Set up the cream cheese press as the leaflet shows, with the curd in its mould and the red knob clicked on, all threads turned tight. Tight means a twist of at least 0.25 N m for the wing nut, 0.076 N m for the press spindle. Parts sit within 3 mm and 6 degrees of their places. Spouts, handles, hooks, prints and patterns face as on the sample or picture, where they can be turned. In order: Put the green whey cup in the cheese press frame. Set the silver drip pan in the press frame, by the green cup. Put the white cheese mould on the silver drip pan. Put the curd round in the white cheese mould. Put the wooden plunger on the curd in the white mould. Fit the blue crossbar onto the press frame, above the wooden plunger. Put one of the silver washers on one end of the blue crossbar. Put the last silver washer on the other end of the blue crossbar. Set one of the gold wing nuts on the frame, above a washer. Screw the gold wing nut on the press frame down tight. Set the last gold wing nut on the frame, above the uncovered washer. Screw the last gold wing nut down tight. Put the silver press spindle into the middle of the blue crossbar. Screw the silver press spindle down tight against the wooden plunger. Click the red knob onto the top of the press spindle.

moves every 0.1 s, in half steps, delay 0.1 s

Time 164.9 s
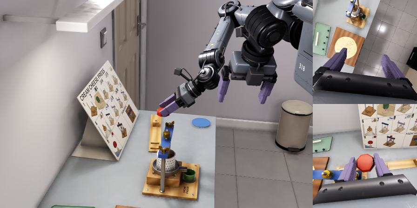C526 R509668582423563496495501600049e575593659 L555602474494594535600504506094e611548396

R509482398500480500500
R506486405500480500500
R506492416500482500500
R504506446500486500500
R502518476500492500500
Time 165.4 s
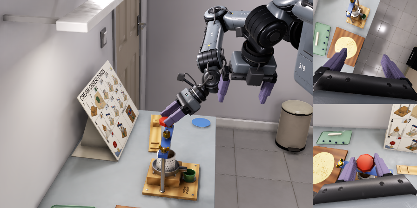C526 R511665556425563482477501597049e562597647 L555602474494594535600504506094e611548396

R501514494
hold
R500500500
hold
hold
hold
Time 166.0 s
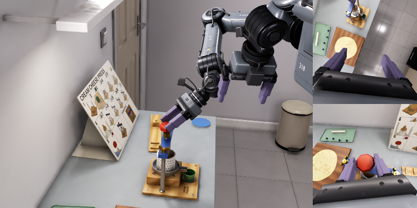C526 R511667554425563480475501597049e562597647 L555602474494594535600504506094e611548396

R500502502500500498500
R502504502503498496500
R502508502
R502510500
R500510500e496496497
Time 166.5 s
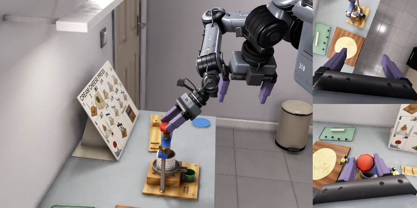C526 R512669555426565480474500597049e562597646 L555602474494594535600504506094e611548396

R500510500
R500512500
R500512500
hold
hold
